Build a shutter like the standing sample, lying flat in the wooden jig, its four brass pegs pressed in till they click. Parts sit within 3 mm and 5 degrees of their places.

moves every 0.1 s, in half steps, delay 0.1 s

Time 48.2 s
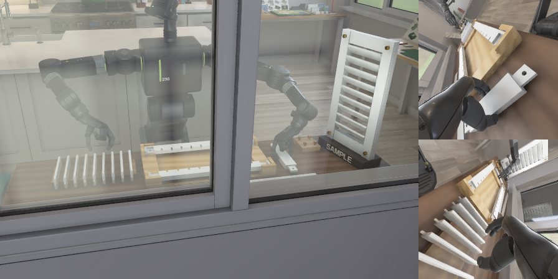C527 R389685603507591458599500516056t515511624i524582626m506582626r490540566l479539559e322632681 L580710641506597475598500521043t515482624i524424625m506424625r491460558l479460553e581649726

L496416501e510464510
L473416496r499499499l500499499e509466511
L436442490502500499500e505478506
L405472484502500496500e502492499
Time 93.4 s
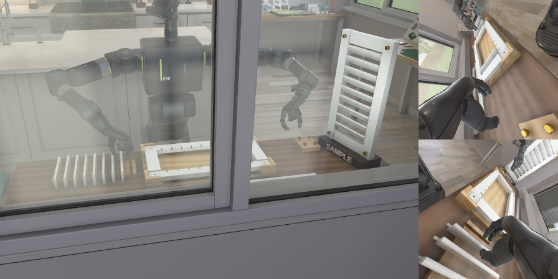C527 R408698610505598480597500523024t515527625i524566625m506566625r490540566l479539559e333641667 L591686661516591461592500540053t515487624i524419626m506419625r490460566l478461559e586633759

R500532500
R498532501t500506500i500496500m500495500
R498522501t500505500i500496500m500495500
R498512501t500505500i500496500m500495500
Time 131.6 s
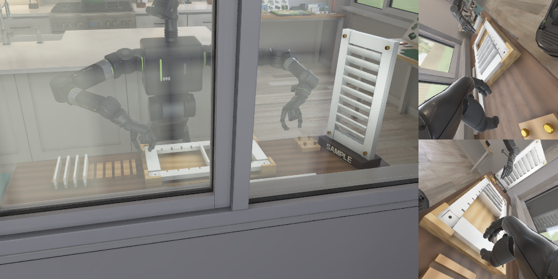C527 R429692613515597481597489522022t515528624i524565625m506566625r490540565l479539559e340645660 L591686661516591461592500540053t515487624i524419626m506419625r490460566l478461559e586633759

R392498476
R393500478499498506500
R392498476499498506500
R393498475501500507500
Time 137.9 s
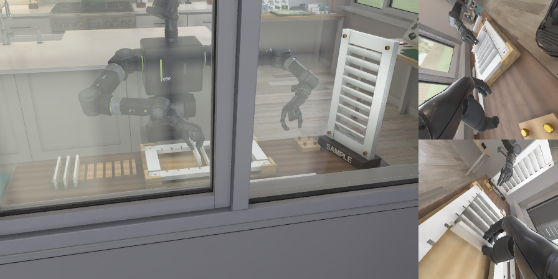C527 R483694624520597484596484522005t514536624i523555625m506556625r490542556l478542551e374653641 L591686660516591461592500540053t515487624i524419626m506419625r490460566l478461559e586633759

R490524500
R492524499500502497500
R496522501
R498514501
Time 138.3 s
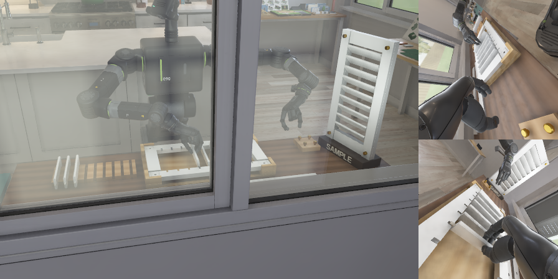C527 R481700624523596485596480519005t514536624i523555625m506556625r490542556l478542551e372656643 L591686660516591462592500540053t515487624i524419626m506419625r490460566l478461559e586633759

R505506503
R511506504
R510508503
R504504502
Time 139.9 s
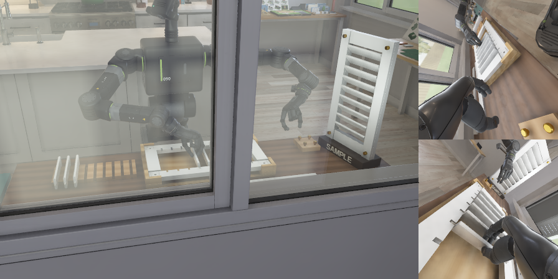C527 R483702625523596485596480519009t514533624i524557626m506558625r490542556l478542551e374657643 L591686660516591462592500540053t515487624i524419626m506419625r490460566l478461559e586633759

R478454497500500500500t501494500i500508500m500507500r500500503l500499501e482470497
R461452490500500503500t501495500r500499504l501498505
R431468481r501497504l500499504
R406484478498498504500r500499505l500499502
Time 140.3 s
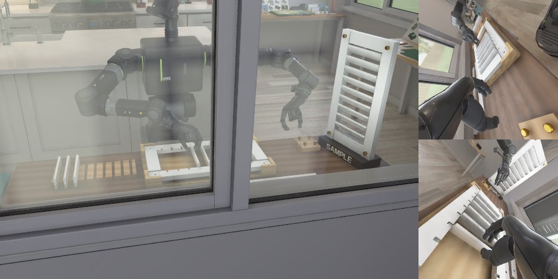C527 R478694624522596485596481519020t515529624i524564626m506564625r490542559l478540553e370652643 L592686661516591462592500540053t515487624i524419626m506419625r490460566l478461559e586633759

R390498478499498506500r500500504l500500502
R392498476499498506500r500501503
R393500478499500506500r500500502e432480539
R393498478499500506500r500500502l500500502e436478541
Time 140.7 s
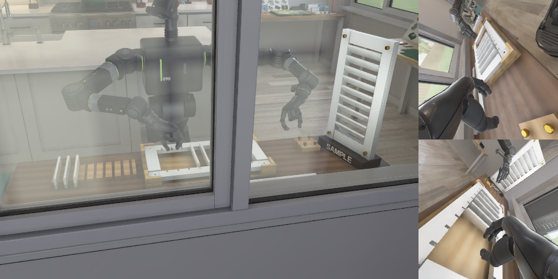C527 R454693619519597484597485520023t515528624i524565626m506565625r490541564l478540557e350648652 L591686660516591461592500540053t515487624i524419626m506419625r490460566l478461559e586633759

R392496476499498506500e440480543
R392498476499498506500r500500501e447484542
R393498475498500504500l501500501e451482541
R394498477498500504500e457482539
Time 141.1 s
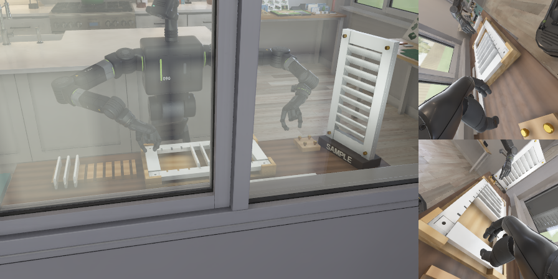C527 R434692614515597483597488521023t515528624i524565626m506565625r490541566l478540558e341645659 L591686661516591461592500540053t515487624i524419626m506419625r490460566l478461559e586633759

R393498475498500507500e463482537
R394498477498498507500l500499501e469482535
R394498477499498506500
R392498476499500506500
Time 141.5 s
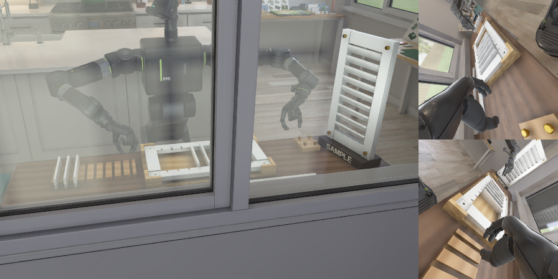C527 R411692609512598482597492522023t515528624i524565626m506565625r490541566l479539559e333641668 L591685661516591461592500540053t515487624i524419626m506419625r490460566l478461559e586633759

R392500476499500506500
R394500477499498506500
R396498475499498506500
R396500475498500507500
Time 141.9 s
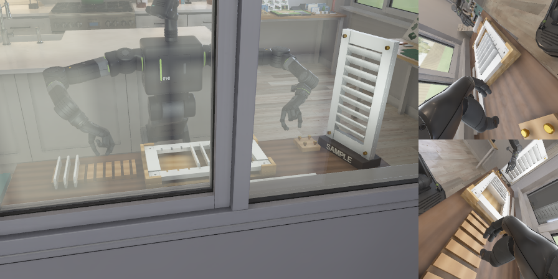C527 R388692605509598481597496522023t515528624i524565626m506565625r490541566l478539560e328639673 L591686661516591461592500540053t515487624i524419626m506419625r490460566l478461559e586633759

R403508478498500507500
R414516482
R447526488500500503500
R481532495
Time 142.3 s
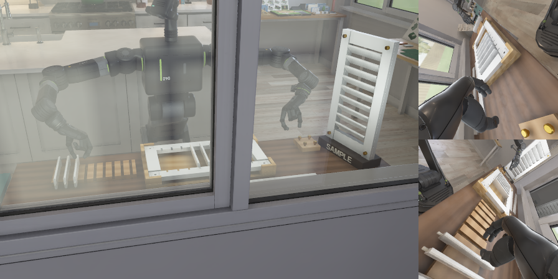C527 R365694600506598480597499523023t515528624i524565626m506565625r490541566l478539560e328639675 L591685661516591461592500540053t515487624i524419626m506419625r490460566l478461559e586633759

R499522498
R500506500
hold
hold
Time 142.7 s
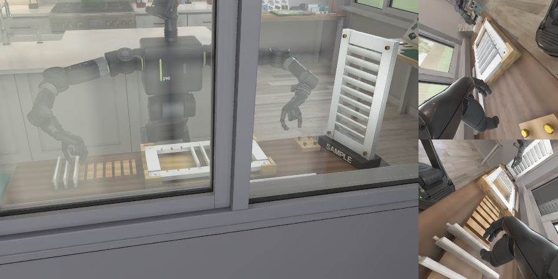C527 R364698599505598480597500523023t515528624i524565626m506565625r490541566l478539560e328640674 L591685661516591461592500540053t515487624i524419626m506419625r490460566l478461559e586633759

R500516500t500503500i500497500m501498500
R500532500t500505500i500494500m501496500e503502495
R500534500t500505500m500496500
R500522500t500504500i500494500m500495500
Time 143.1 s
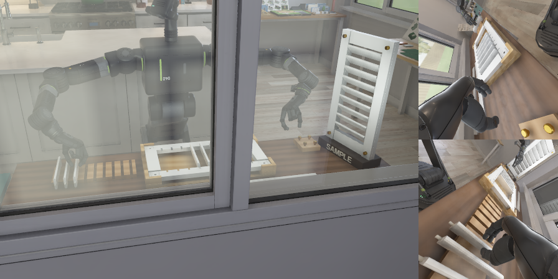C527 R364703599505598480597500523014t515532624i524561626m507562625r490541566l478539560e329640673 L591685661516591461592500540053t515487624i524419626m506419625r490460566l478461559e586633759

R500512503t500504500i500494500m500495500
Rt500504500i500494500m500495500
Rt500502500i500497500m500495500
Rt500499500i500499499m500495500
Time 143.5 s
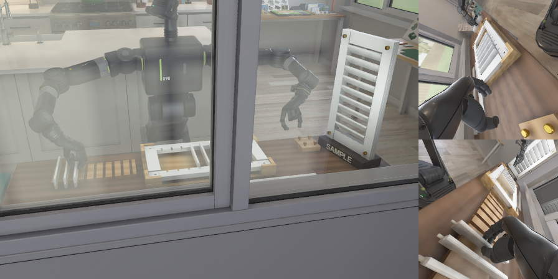C527 R364705600505598480597500523007t515534625i524556626m507556626r490541566l478539560e329641673 L591685661516591461592500540053t515487624i524419626m506419625r490460566l478461559e586633759

Rt501505498i499496498m500499499
Rt501513496i499493498m499498498r500500498l501501498
R500496500t502519494i498491498m499495497r500500497
R500490500t502519493i498490496m499493496r500500497l501500497
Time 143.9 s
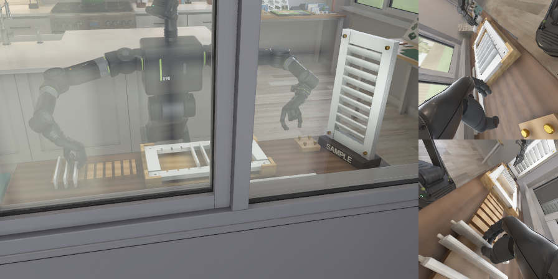C527 R364705600505598480597500523005t515535624i524555626m506556625r490541564l479540558e329641673 L591685661516591461592500540053t515487624i524419626m506419625r490460566l478461559e586633759

R500476500t502518494i497489496m500492496r500500497l501500497
R500462500r500500497
R507442502r500500497l500500498
R519430505r500500497l500500498
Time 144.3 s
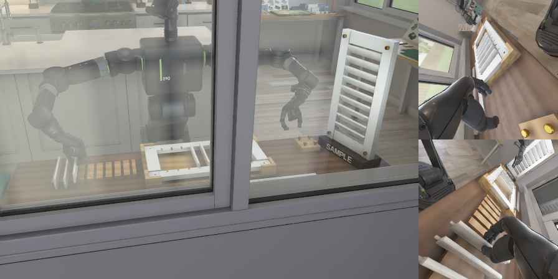C527 R364699599505598480597500523005t515535624i523555626m507556625r490540561l479540555e328639674 L591685660516591461592500540053t515487624i524419626m506419625r490460566l478461559e586633759

R554444513500500497500
R587470520m499493497r500501497l500501498
R606488523502500496500
R611496524501500494500
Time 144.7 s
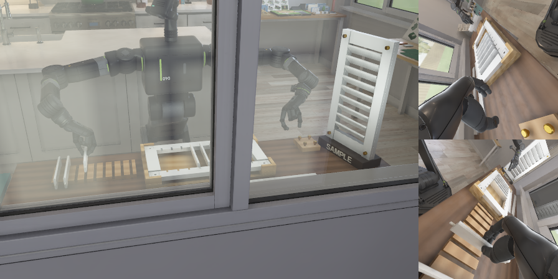C527 R378690602506598480597499523005t515535624i523555626m507556625r490541558l479540553e327637675 L591685661516591461592500540053t515487624i524419626m506419625r490460566l478461559e586633759

R608500524501500494500r499501499l500501499e514506479
R607498525501500494500
R607498525501500494500
R607498525502500493500m499492496r500501499l500501499
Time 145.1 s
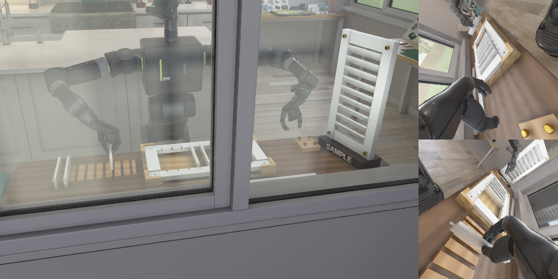C527 R405690608510598481597495523005t515536624i523555626m507556625r490542557l478541552e331640669 L591685661516591461592500540053t515487624i524419626m506419625r490460566l478461559e586633759

R607498525
R608498524501500494500e537514460
R607500525501500494500e540510458
R606498523501500494500
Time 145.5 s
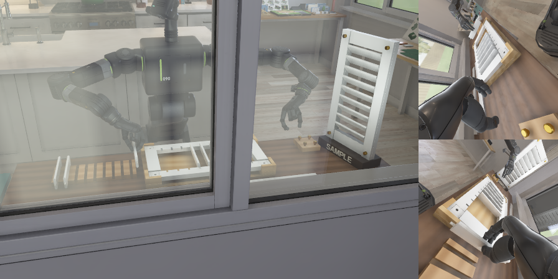C527 R428690613513598482597491522005t514536624i523555626m506556625r490543556l478542551e339643661 L591686661516591461592500540053t515487624i524419626m506419625r490460566l478461559e586633759

R607498525501500494500
R607498525501500494500
R605500526501500494500
R605498526501500494500
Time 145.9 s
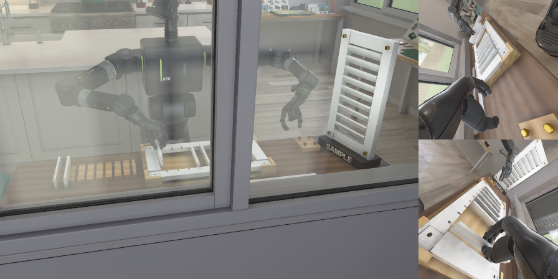C527 R449690617516597483597488522005t514536624i523555626m506556625r490543556l478542551e348646653 L591686661516591462592500540053t515487624i524419626m506419625r490460566l478461559e586633759

R601498524501500494500e570510462
R591502522e568508466
R560514514e546512481
R529524508500500497500e523516494
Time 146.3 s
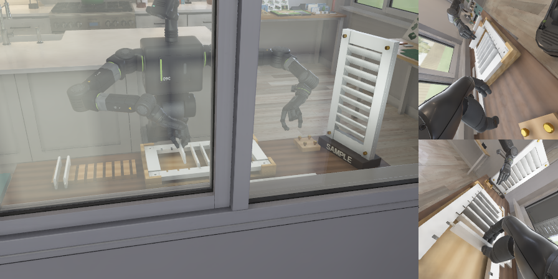C527 R470691622518597484596486523005t514536624i523555626m506556625r490543556l478542551e363649645 L592686660516591462592500540053t515487624i524419626m506419625r490460566l478461559e586633759

R507516502
hold
R497500502
hold
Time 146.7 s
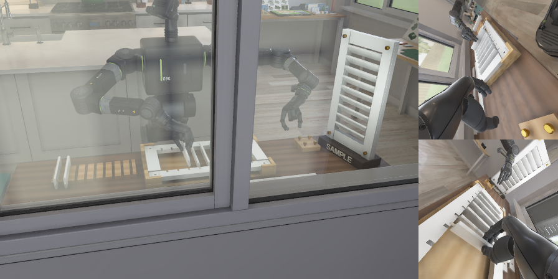C527 R472694622519597484596485522005t514536624i523555626m506556625r490543556l478542551e366651644 L591686660516591461592500540053t515487624i524419626m506419625r490460566l478461559e586633759

hold
hold
R496496501
hold
hold
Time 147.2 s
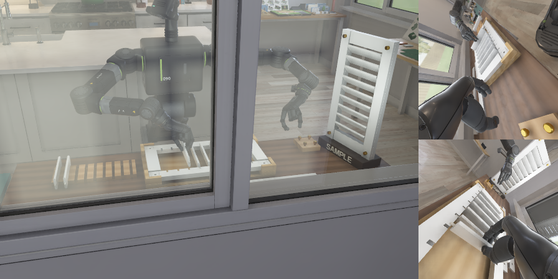C527 R472694622519597484596485522005t514536624i523555626m506556625r490543556l478542551e366651644 L591686660516591462592500540053t515487624i524419626m506419625r490460566l478461559e586633759

hold
R494508499506502495500
R492518499511504491500
R490524500509502493500
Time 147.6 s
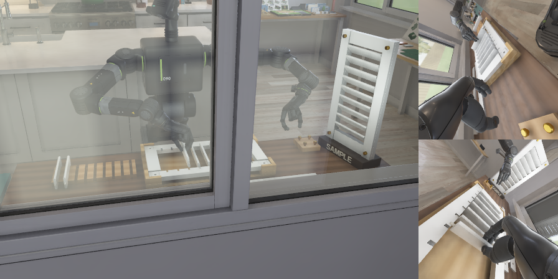C527 R471696622522597487596481520005t514536624i523555626m506556625r490543556l478542551e365653645 L591686660516591462592500540053t515487624i524419626m506419625r490460566l478461559e586633759

R490524500
R494522499
R498514501
R507508505t502517494r500501500
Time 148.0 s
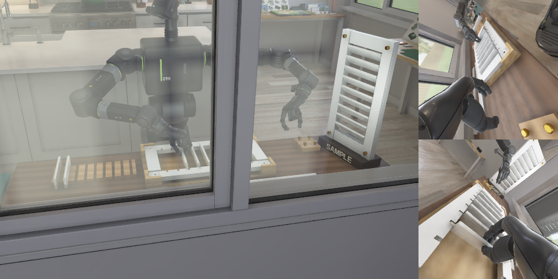C527 R471700622524597489596479520005t514536624i523555626m506556625r490543556l478542551e364656646 L591686660516591461592500540053t515487624i524419626m506419625r490460566l478461559e586633759

R509506505
R508508504
R504504502
R498502501
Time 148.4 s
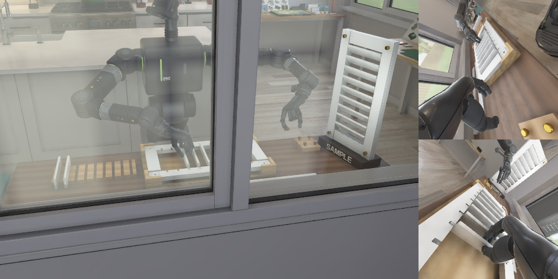C527 R472702622523597489596479520005t514535624i523555626m506556625r490543556l478542551e366656646 L591686660516591462592500540053t515487624i524419626m506419625r490460566l478461559e586633759

R496502501
R494502499
hold
hold
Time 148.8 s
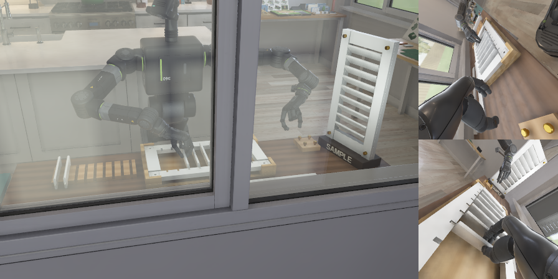C527 R472702622524597489596479520005t514536624i523555626m506556625r490543556l478542551e365657646 L591686661516591461592500540053t515487624i524419626m506419625r490460566l478461559e586633759

hold
R497498500t501509497i499495498m500496498
Rt499500500i500499500m500499500
Rt500499500i500501500m500501500
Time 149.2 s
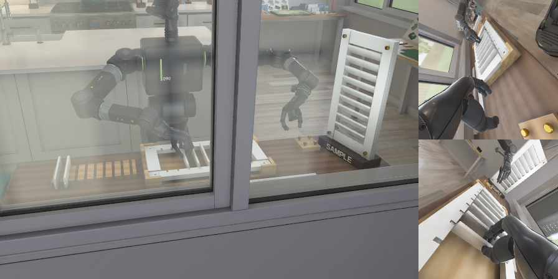C527 R472702622523597489596479520006t514535624i523556626m506556625r490543556l478542551e365657646 L591686661516591461592500540053t515487624i524419626m506419625r490460566l478461559e586633759

R497494502t500499500i500502500m500502500
R494482502t500499500i500502500m500503500
R491468502t500498500i499503500m500503500
R479456496498500501500t501493500i499510499m500507500r500498503l501498502
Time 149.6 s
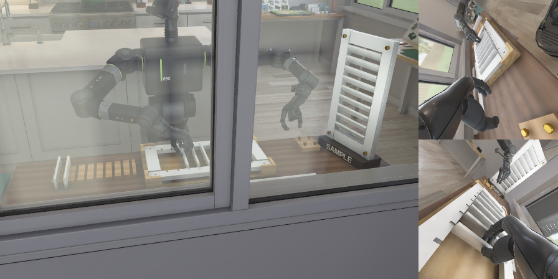C527 R471699622523597489596479520011t514533625i523558627m506559625r490543556l478542551e364655646 L591686660516591462592500540053t515487624i524419626m506419625r490460566l478461559e586633759

R463452492t501495500i500509499r500499503l500499502
R433466484498500501500i501506499r500498506l500499504e453472515
R407486480498500504500i501501500m500502500r500500504l500499503
R393496478498500507500r500499503l501498504
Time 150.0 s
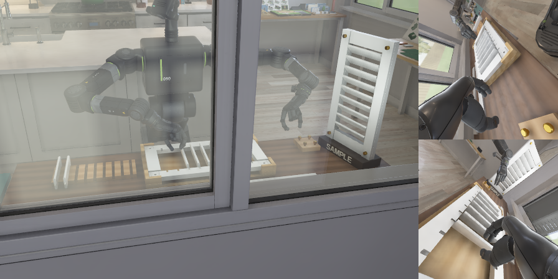C527 R458693619521597487596481520023t515528624i524566625m506565625r490541562l478540555e354650650 L591686660516591462592500540053t515487624i524419626m506419625r490460566l478461559e586633759

R393498478r500500502
R394498477498498504500r500500502l501499504
R394498477498498507500r500500502l500500502
R394498477498500507500r500500502e452474539
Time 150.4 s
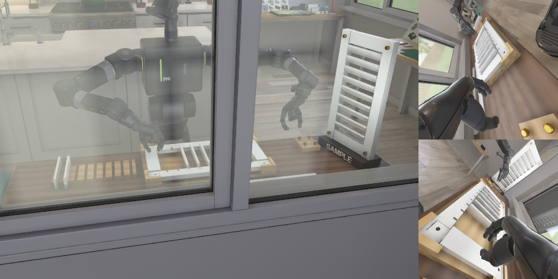C527 R435692614518597486597485521023t515528625i524566626m506566625r490541564l479539559e342647659 L591686661516591461592500540053t515487624i524419626m506419625r490460566l478461559e586633759

R394498477498500507500l500500501
R394498477r500499501
R394500477498500504500
R392500476498500507500
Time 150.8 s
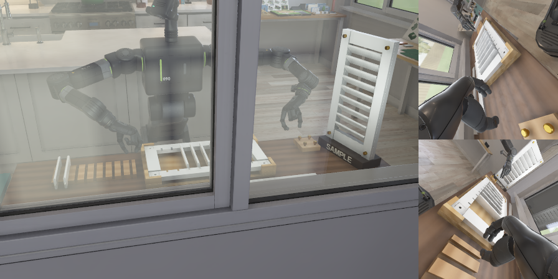C527 R415692610515598484597489521023t515528625i524566626m506566625r490540566l479539560e335643665 L591686661516591461592500540053t515487624i524419626m506419625r490460566l478461559e586633759

R396498478498498507500
R396498475498498507500
R396498475
R396498478498500504500
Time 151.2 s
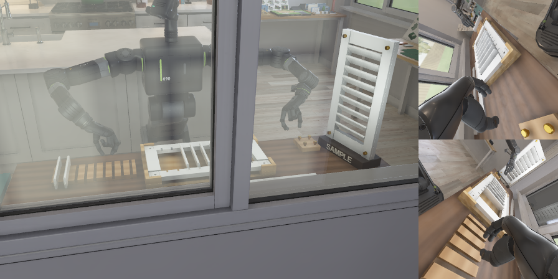C527 R393692605511598483597493523023t515528625i524566626m506566625r490540566l479539560e330640672 L591685661516591461592500540053t515487624i524419626m506419625r490460566l478461559e586633759

R394498477498500507500e490484513
R394500477498500507500
R399500476497500505500
R404508479498500507500
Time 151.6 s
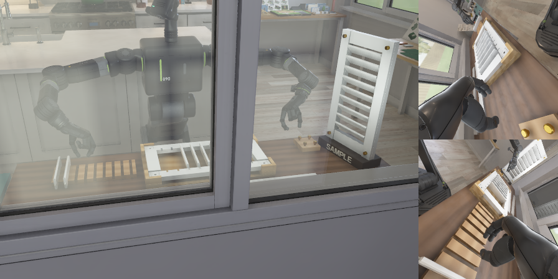C527 R367692600507598481597497523023t515528625i524566626m506566625r490540566l479539560e327638675 L591685661516591461592500540053t515487624i524419626m506419625r490460566l478461559e586633759

R418516481
R450528489498500504500
R482532497
R497520500
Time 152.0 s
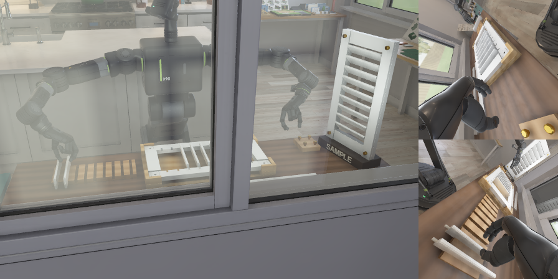C527 R355696597505598480597500523023t515528625i524566626m506566625r490540566l479539560e328639673 L591685660516591461592500540053t515487624i524419626m506419625r490460566l478461559e586633759

R500506500
hold
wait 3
R503498500
hold
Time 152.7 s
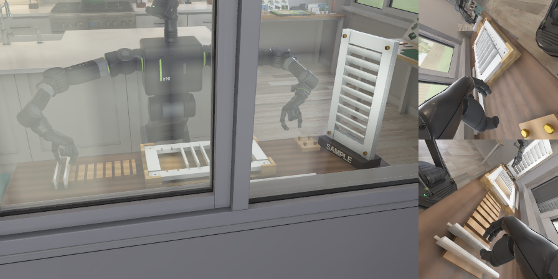C527 R355698597505598480597500523023t515528625i524566626m506566625r490540566l479539560e329640673 L591685661516591461592500540053t515487624i524419626m506419625r490460566l478461559e586633759

hold
hold
R501516502t500506500i500494500m500495500
R501532502
R500534500t500505500i500494500m500495500
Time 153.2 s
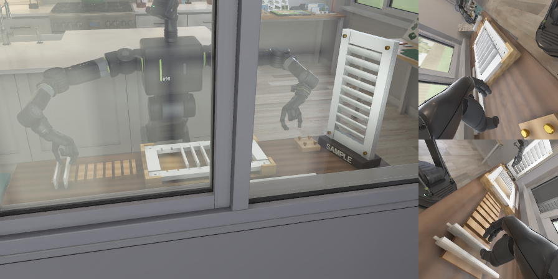C527 R356701598505598480597500523018t515530625i524563626m506563625r490540566l479539560e329641673 L591685661516591461592500540053t515487624i524419626m506419625r490460566l478461559e586633759

R499522498t500505500i500494500m500495500
R498512501t500505500i500494500m500495500
Rt500505500i500493500m500495500
Rt500500499i500499499m500497500
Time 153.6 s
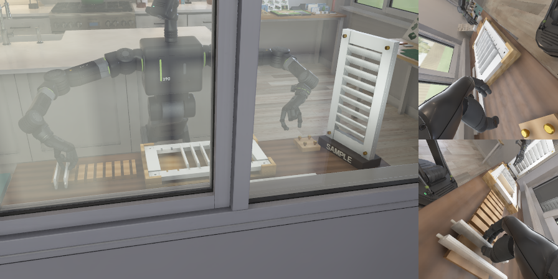C527 R356705597505598480597500523008t515535625i524557626m506558625r490540566l479539560e330642672 L591685660516591462592500540053t515487624i524419626m506419625r490460566l478461559e586633759

Rt501508497i499495497m500498498l500501499
Rt502516495i498493497m500496497r500500497l501500497
R500498500t502520493i498491497m499494497l501500497
R500494500i498490497m499493497r500500497l501501497
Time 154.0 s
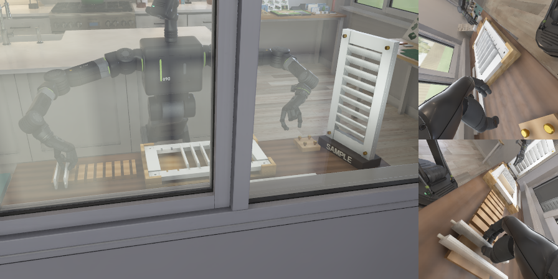C527 R355705597505598480597500523006t515535624i524556626m507557625r490540565l479539559e329642672 L591685661516591461592500540053t515487624i524419626m506419625r490460566l478461559e586633759

R500490500r500500497l501500497
R500476500t502517494i497489496m500492496r500500497l500500498
R503460500r500500497l500500498
R507442502
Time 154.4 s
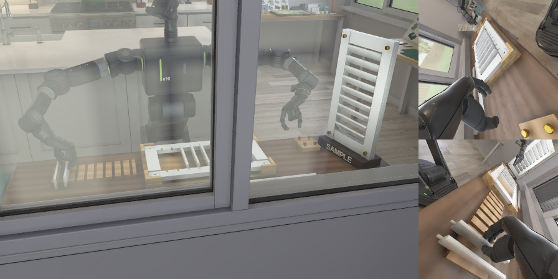C527 R356703597505598480597500523005t515537624i524556626m506557625r490540561l479539555e329641673 L591685660516591462592500540053t515487624i524419626m506419625r490460566l478461559e586633759

R519432505i498490496r500501497l500501498
R551446513502500499500
R585468520502500496500e495486504
R603486523r499501499l500501499
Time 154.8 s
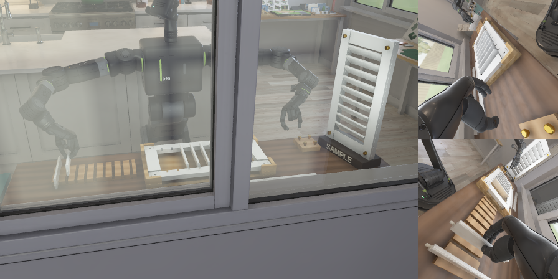C527 R363690599505598480597500523005t515536624i524556626m507557625r490541557l479540552e327638675 L591685661516591461592500540053t515487624i524419626m506419625r490460566l478461559e586633759

R608494524501500494500
R607500525502500493500
R607500525502500493500r500501499l500501499
R608500524501500494500
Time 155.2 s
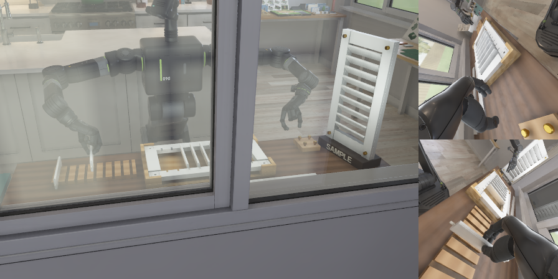C527 R383690603508598481597497523005t515536624i524556626m507557625r490541557l478541552e328638674 L591686661516591462592500540053t515487624i524419626m506419625r490460566l478461559e586633759

R606498523501500494500
R607498525501500494500e522512473
R607498525501500494500e528508465
R607498525501500494500
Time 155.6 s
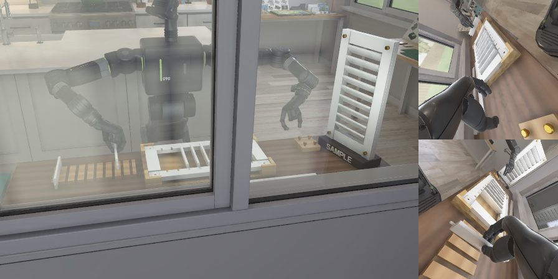C527 R407690608511598482597493522005t515536624i524556626m507557625r490542556l478542551e332641669 L591685661516591462592500540053t515487624i524419626m506419625r490460566l478461559e586633759

R606500523501500494500
R606500523501500494500
R604498525501500494500
R604498525501500494500
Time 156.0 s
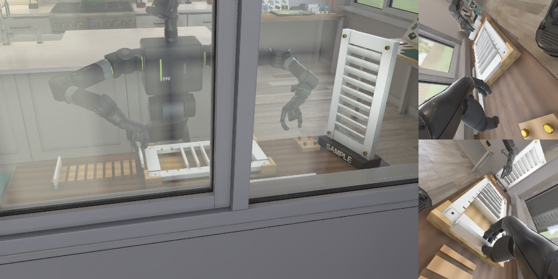C527 R433690613515597483597489522005t514536624i524556626m507557625r490542556l478542551e342646658 L591686661516591462592500540053t515487624i524419626m506419625r490460566l478461559e586633759

R604498525501500494500e558514457
R600500523501500494500t504518494r500501500e559510458
R591502522
R558514515500500497500
